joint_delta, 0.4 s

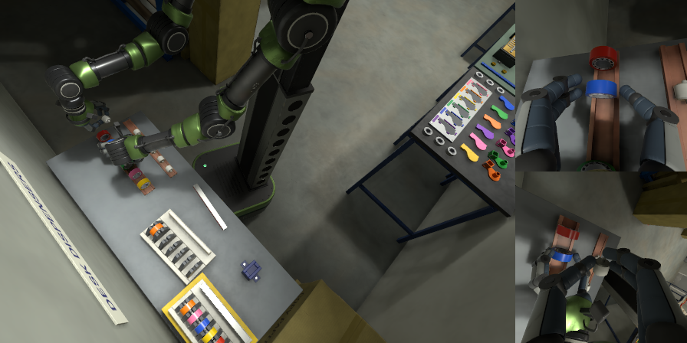R joints -18 27 66 6 -85 148, 564 -88 999, -34 -39 -86, -54 -67 51, 13, tips 0 -16 145, 12 10 144, -12 18 147. L joints -14 18 50 44 -77 -4, 567 -41 890, 46 -59 -67, -89 -31 -34, 54, tips 0 36 145, 12 -35 147, -12 -35 147. Torso joints 828. Base. Camera 437 651 1916, -32 -34 -89, -90 40 17

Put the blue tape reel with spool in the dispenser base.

R500500501500500500487t500505498i500501500m500490497 L501514468502513487501t500500500m500500500 B500500500
